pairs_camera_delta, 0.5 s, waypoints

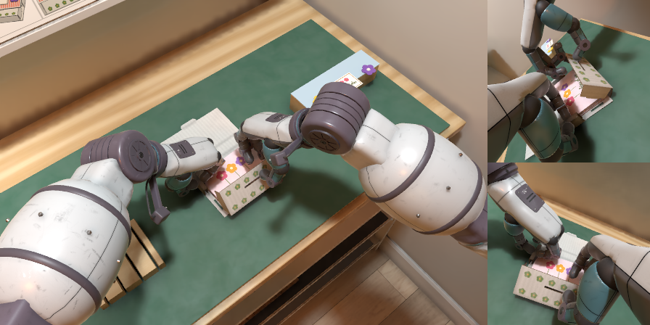R 27 13 847, -11 66 74, -57 -66 50, 14, tips 24 34 133, 26 82 135, 9 54 93. L -93 37 876, -3 41 91, -77 57 -28, 0, tips 26 -43 133, 27 -68 135, 9 -55 79. Base. Camera 1579, -2 -54 -84

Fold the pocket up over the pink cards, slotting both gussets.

R: position x=+1 y=+1 z=-2 rotation rx=+0.5 ry=+0.1 rz=+0.5 grip=-1 thumb thumb_x=+0 thumb_y=+1 thumb_z=-1 index index_x=+0 index_y=-1 index_z=+0 middle middle_x=+0 middle_y=+0 middle_z=+0 | L: position x=+0 y=+4 z=+5 rotation rx=-0.1 ry=-0.2 rz=+0.2 grip=+1 thumb thumb_x=+1 thumb_y=-13 thumb_z=-6 index index_x=+2 index_y=+10 index_z=-4 middle middle_x=+0 middle_y=+0 middle_z=+0 | base forward=+0 left=+0 turn_left=+0.0
